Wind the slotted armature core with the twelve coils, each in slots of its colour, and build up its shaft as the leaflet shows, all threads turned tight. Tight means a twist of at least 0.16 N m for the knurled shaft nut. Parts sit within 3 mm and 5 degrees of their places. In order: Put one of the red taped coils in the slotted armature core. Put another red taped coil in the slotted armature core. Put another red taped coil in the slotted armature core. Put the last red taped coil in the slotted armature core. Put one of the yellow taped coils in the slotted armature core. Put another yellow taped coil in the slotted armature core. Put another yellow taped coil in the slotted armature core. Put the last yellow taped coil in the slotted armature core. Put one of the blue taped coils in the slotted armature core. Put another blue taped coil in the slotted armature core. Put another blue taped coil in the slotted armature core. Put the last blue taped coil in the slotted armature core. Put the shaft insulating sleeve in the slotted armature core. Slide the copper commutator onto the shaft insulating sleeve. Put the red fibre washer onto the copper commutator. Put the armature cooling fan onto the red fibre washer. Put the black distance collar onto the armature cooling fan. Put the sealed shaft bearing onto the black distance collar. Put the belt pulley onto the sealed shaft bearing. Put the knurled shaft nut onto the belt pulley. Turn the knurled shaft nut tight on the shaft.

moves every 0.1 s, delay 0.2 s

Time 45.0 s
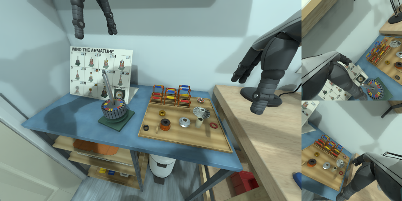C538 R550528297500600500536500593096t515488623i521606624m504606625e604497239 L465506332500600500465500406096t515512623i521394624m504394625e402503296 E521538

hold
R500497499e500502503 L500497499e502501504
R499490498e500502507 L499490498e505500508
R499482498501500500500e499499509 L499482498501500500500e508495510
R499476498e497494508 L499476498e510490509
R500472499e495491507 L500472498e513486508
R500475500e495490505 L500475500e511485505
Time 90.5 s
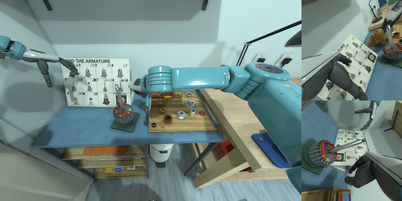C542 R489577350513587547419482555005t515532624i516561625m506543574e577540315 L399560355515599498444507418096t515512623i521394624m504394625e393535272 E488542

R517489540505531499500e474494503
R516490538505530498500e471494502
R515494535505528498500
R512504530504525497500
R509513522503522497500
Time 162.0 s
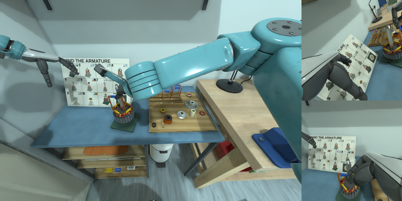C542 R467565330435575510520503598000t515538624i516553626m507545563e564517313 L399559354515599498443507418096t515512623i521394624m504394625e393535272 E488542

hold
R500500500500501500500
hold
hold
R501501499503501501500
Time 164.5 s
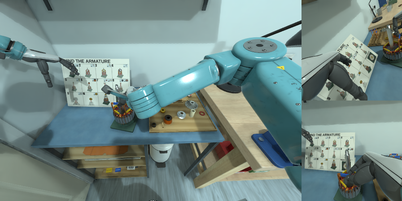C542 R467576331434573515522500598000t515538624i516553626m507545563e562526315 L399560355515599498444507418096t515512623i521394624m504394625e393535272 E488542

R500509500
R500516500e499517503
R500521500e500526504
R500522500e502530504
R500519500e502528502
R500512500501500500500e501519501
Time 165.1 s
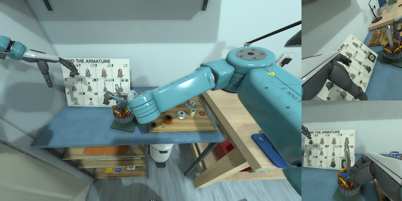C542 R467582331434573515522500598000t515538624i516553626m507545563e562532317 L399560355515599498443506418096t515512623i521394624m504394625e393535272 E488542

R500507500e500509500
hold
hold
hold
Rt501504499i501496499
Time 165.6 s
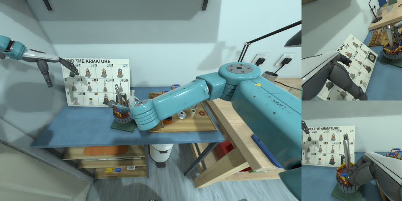C542 R467588331434573515522499598000t515538624i516553626m507545563e562541317 L399560355515599498444507418096t515512623i521394624m504394625e393535272 E488542

Rt501500500i500499500
Rt500499500i500501500
Rt500498500i500502500
Rt500498500
Rt500497500i500503500
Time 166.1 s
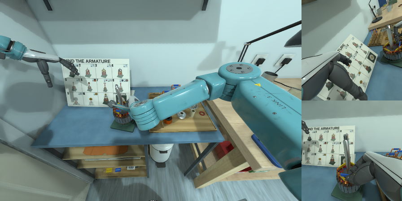C542 R467588331434573515522499598000t515537624i516554626m507545563e562541317 L399560355515599498444506418096t515512623i521394624m504394625e393535272 E488542

Rt500496500i499506500m500499504
Rt500498500
Rm500499508
hold
hold
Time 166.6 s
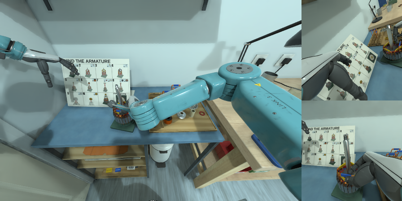C542 R467588331434573515522499598004t515533624i516559626m507544566e562541317 L399560355515599498443507418096t515512623i521394624m504394625e393535272 E488542

R500499500m500500502
R501496500m499500502
R502492500m499500502
R506489502m500500502
R512487505m500500502
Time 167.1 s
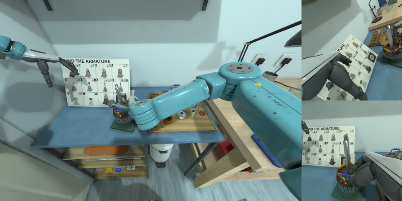C542 R467587331434573515522499598004t515533624i516561626m507543572e562540317 L399560355515599498444507418096t515512623i521394624m504394625e393535272 E488542

R520487510e523489497
R529490515499499499500e534489495
R537494521499499497500e542491492
R543497527499498496500e546495488
R546498533499497495500e547494484
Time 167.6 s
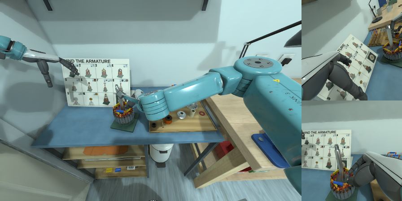C542 R476581335434574515521499598004t515533624i516561626m506543574e572536316 L399560355515599498444507418096t515512623i521394624m504394625e393535272 E488542

R548501537499497495500e542495482
R549502539499497494500e539496481
R549504539499496493500e532496482
R549503539499496493500e525495484
R549503539500497494500e522496485
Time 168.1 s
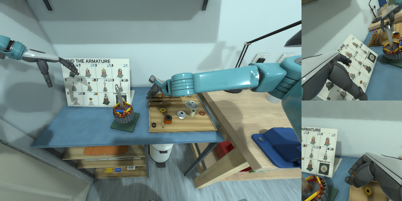C542 R500581352440579510516499599004t515533624i516561626m506543574e595533308 L399560354515599498444507418096t515512623i521394624m504394625e393535272 E488542

R550503538500497494500
R550503538500497493500
R548503538500497493500
R546505537500497493500
R541507533500497494500e498502502
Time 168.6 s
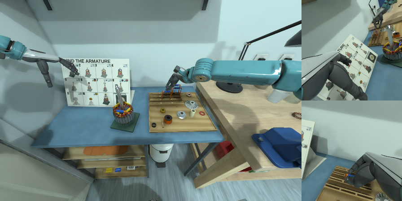C542 R526583373449586506510499599004t515533624i516561626m506543574e606532301 L399560354515599498444507418096t515512623i521394624m504394625e393535272 E488542

R533508526500497495500e496501503
R522508517
R512508509500499498500
R505506504
hold
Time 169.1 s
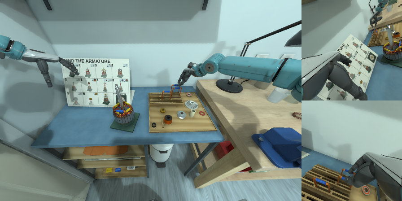C542 R546587388457590503505499600004t515533624i516561626m506543574e605533302 L399560354515599498444507418096t515512623i521394624m504394625e393535272 E488542

R500501500
R500501500
hold
hold
hold
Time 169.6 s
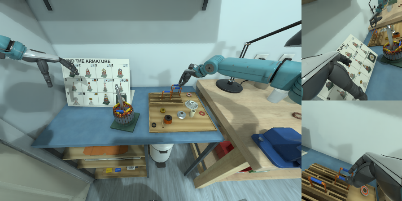C542 R547588389458591503504499600004t515533624i516561626m506543574e605534302 L399560354515599498444507418096t515512623i521394624m504394625e393535272 E488542

R500503500
R500506500
R500511499
R501513499t500502500i500495499
R501512500t500505500i501493499
R501508500i501494500
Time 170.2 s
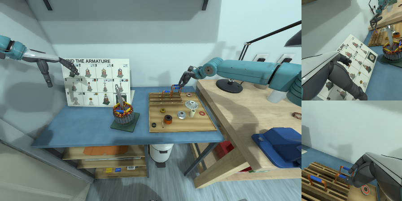C542 R547592389458591503505499600004t515533624i516561626m506543574e604535302 L399560354515599498443507418096t515512623i521394624m504394625e393535272 E488542

R500505500t500504500i500496500
Rt500504500i500496500
Rt500500499i500497500
Rt501504498i501495498m500500499
R500497500t501508497i502491496m500500497
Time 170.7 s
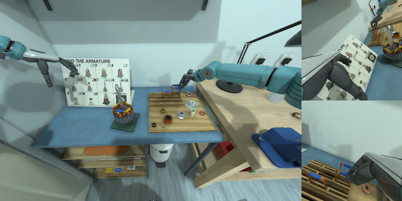C542 R547595389458591503505499600000t515538625i516555626m506543574e604537303 L399560354515599498443507418096t515512623i521394624m504394625e393535272 E488542

R500493500t501511497i502490496
R500485500m500500497
R500478499t501509497m500500497
R500470499m500500497
R499464500m500500497
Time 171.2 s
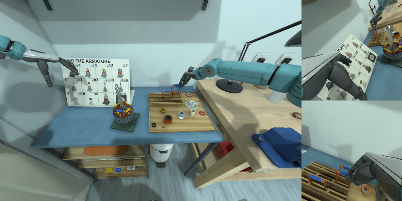C542 R547590389458591503505499600000t515539624i517553626m506543571e605536302 L399560354515599498444507418096t515512623i521394624m504394625e393535272 E488542

R500461500e499482498
R500462500m500500497
R500470500
R499480500m500500497
R500490501
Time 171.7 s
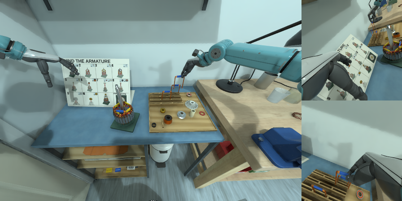C542 R547572389458591503505499600000t515539624i517553626m506544567e605528301 L399560355515599498444507418096t515512623i521394624m504394625e393535272 E488542

Rm500501498
hold
hold
R498497498500499500500
R495494497500498500500t501507498i501491497m500501499
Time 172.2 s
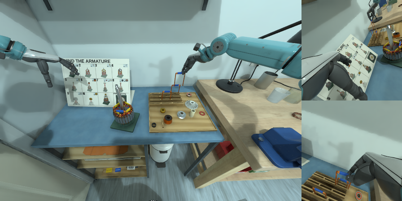C542 R547568389458591503504499600000t515539624i517553626m506544564e605527301 L399560354515599498444506418096t515512623i521394624m504394625e393535272 E488542

R487492493501493500500i501492497
R478492487500488500500
R467493481500482501500t501507498
R458494476500476501500i501493497
R452496473500473501500e487503510
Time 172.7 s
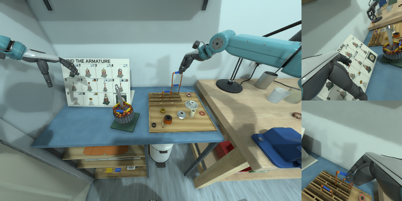C542 R540565385458591498492499600000t515538624i517553625m506546563e604526301 L399560354515599498443506418096t515512623i521394624m504394625e393535272 E488542

R450497471499472501500t501507498e482500512
R449497471499472501500
R449497471499472501500
R449498471499472501500
R449497471499472501500
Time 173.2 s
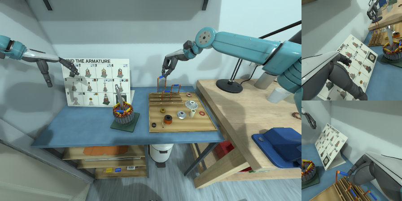C542 R515562369463590477445499584000t515538624i516553625m506546563e596527306 L399560354515599498444507418096t515512623i521394624m504394625e393535272 E488542

R449497470499472501500e460504515
R449498470499473501500e455503514
R451500472499474501500e452505511
R455503475499476501500e451505508
R465505480499481501500
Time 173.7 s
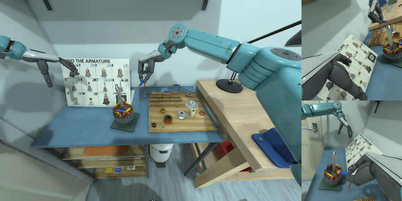C542 R489561352478589460411499546000t515538624i516553625m506546563e577530314 L399560354515599498443506418096t515512623i521394624m504394625e393535272 E488542

R475508485499486500500
R486508491500493500500
R494507497500497500500
R499504499
R499502500
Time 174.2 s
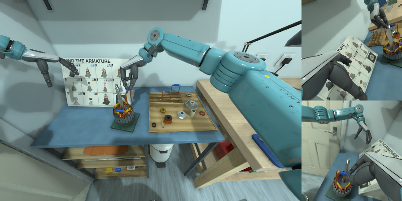C542 R475564344489588455402498521000t515538624i516553625m506546563e558533317 L399560354515599498443506418096t515512623i521394624m504394625e393535272 E488542

hold
hold
R501500500
hold
hold
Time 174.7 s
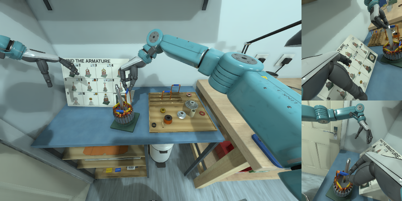C542 R475565344489588454402499521000t515538624i516553625m506546563e557534317 L399560354515599498443507418096t515512623i521394624m504394625e393535272 E488542

R500501500500498499500
R500503499499496498500
R500505499
R500508500500499499500
R500510500
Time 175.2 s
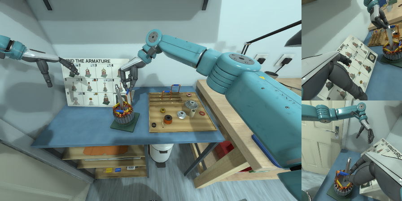C542 R475566343492588453402500517000t515538624i516553625m506546563e555534317 L399560354515599498444506418096t515512623i521394624m504394625e393535272 E488542

R500511500
R499511500
R498509501
R496506500
R496505500
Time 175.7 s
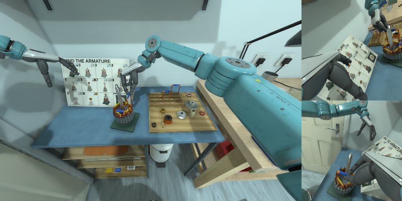C542 R475571343493588453401501517000t515538624i516553625m506546563e555537317 L399560354515599498443507418096t515512623i521394624m504394625e393535272 E488542

R498504500
R499504501
R500505500
R500506500
R500504500
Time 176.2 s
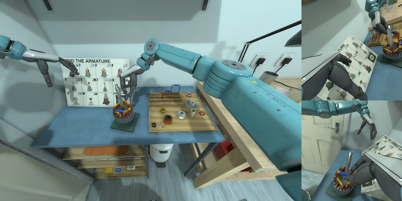C542 R473574344493588453401501517000t515538624i516553625m506546563e553538317 L399559354515599498444507418096t515512623i521394624m504394625e393535272 E488542

hold
hold
R500504500
R500509500
R500516500
R500521500e501508500
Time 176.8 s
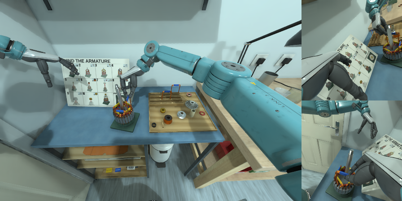C542 R473576344493588454401501517000t515538624i516553625m506546563e554539317 L399559354515599498443507418096t515512623i521394624m504394625e393535272 E488542

R500522500e501508500
R500518500e500508500
R500513500e499507500
R500507500
R500503500
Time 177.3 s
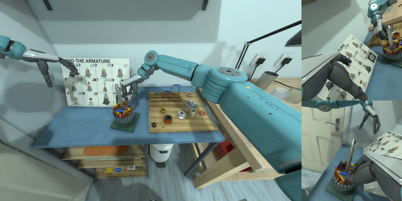C542 R473585344493588453401501517000t515538624i516553625m506546563e554544317 L399560354515599498443506418096t515512623i521394624m504394625e393535272 E488542

hold
hold
hold
Rt501503499i501497499
Rt499500500i500499500
Rt500499500i500501500
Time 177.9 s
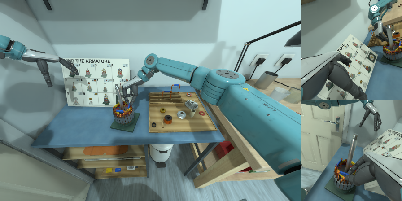C542 R473588344493588454401501517000t515538624i516553625m506546563e554545317 L399560354515599498444507418096t515512623i521394624m504394625e393535272 E488542

Rt500498500i500501500
Rt501498500i500502500
Rt500497500i499503500
Rt500497500i499504500
Rt500498500i499505500m500500503
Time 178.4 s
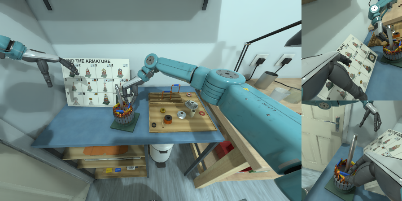C542 R473588344493588454401501517000t515536624i516555626m506546563e554545317 L399560354515599498443507418096t515512623i521394624m504394625e393535272 E488542

Rm500498507
Rt500499500m500497506
R500499500m500499506
R500498500m500501504
R501496500
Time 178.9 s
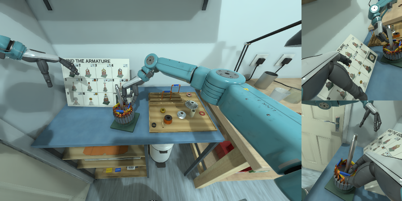C542 R473588344493588454401501517004t515533624i515561626m506543569e554545317 L399560354515599498443507418096t515512623i521394624m504394625e393535272 E488542

R502493501m500500502
R504490504m500500502
R508487508
R515487513500502500500m500500501
R522489518499506500500
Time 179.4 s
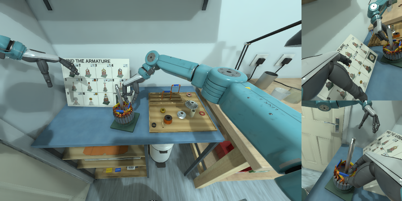C542 R475584345493588454401501517005t515533624i515561626m506544573e554544317 L399560354515599498444507418096t515512623i521394624m504394625e393535272 E488542

R528493521499511500500
R532497521499516500500e534496500
R534499521498521501500e544496496
R536502521498526501500
R537504520498529501500
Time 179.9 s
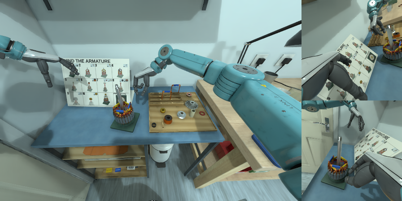C542 R488580355484588455407501536005t515533624i515561626m506544574e563541317 L399560354515599498443507418096t515512623i521394624m504394625e393535272 E488542

R537504519498530502500
R536504518498530502500
R536504518499530502500e538490484
R536504518499530502500e533486483
R536504518499530503500
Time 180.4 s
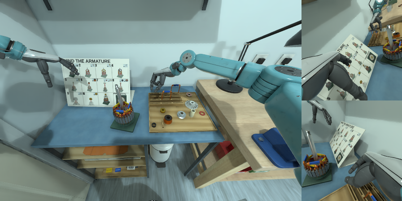C542 R506582366460585467438501578005t515533624i515561626m506544574e588540312 L399560354515599498443507418096t515512623i521394624m504394625e393535272 E488542

R535505518499530503500
R534506517499529502500
R529507515500525502500
R522508512500520502500
R515508508500514501500
